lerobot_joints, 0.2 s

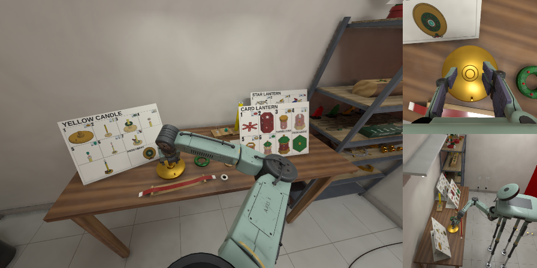R joints 44 86 -81 123 71 -85 -126, 708 158 838, 39 18 -90, 41 -91 0, 53. Torso joints 598. Base. Camera 243 0 1344, 81 0 -59, 0 -100 0
{"j1.pos": 44.4, "j2.pos": 86.1, "j3.pos": -80.9, "j4.pos": 123.2, "j5.pos": 71.2, "j6.pos": -84.5, "j7.pos": -126.2, "grip.pos": 45, "t1.pos": 598.5, "forward.pos": 0.0, "left.pos": 0.0, "turn_left.pos": 0.0}

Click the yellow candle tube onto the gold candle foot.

{"j1.pos": 44.5, "j2.pos": 86.1, "j3.pos": -80.9, "j4.pos": 123.2, "j5.pos": 71.3, "j6.pos": -84.5, "j7.pos": -126.2, "grip.pos": 50, "t1.pos": 598.5, "forward.pos": 0.0, "left.pos": 0.0, "turn_left.pos": 0.0}
